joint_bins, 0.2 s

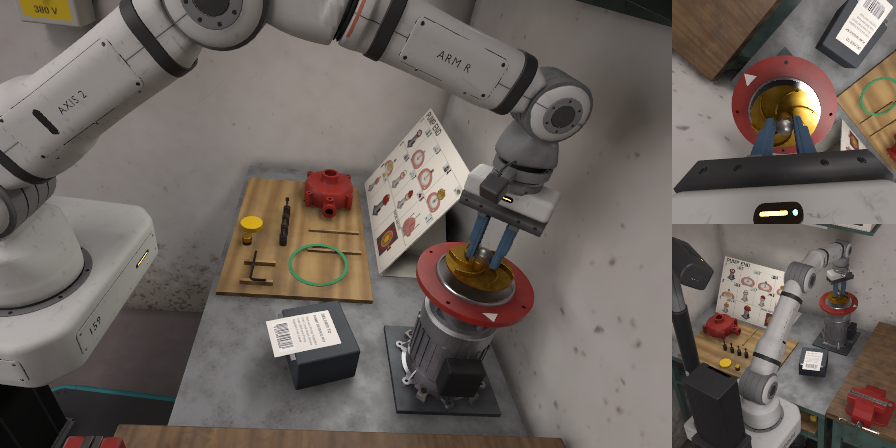R joints -4 45 62 0 73 127, 732 46 280, -1 0 -100, -84 54 0, 25. Torso joints 476. Base. Camera 507 -429 637, 1 82 -58, 99 7 11

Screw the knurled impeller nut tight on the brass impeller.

128 129 127 128 128 128 0 128 128 128 128
